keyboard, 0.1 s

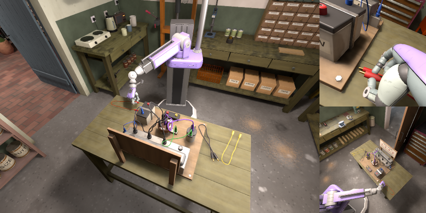R -212 876 882, 31 94 -16, -40 -3 -92, 0, tips 18 35 104, 19 59 104, 7 33 76, -8 30 69, -17 31 61. Base. Camera 1762, -2 72 69, 100 2 0

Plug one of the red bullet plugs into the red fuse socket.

> a13 r11 s1 k1 e2 j3
